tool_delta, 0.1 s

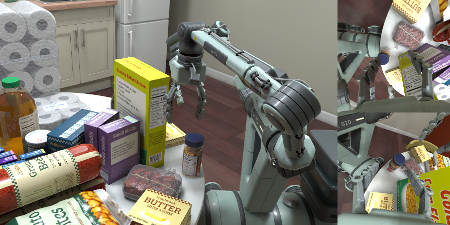R 109 484 1044, 25 66 -71, -84 -22 -49, 86. L 73 450 868, 0 100 -1, -94 -1 -34, 80. Camera 700, 3 45 89, 100 -6 0

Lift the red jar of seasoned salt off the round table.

R493501513491509513500 L481474514501499519500
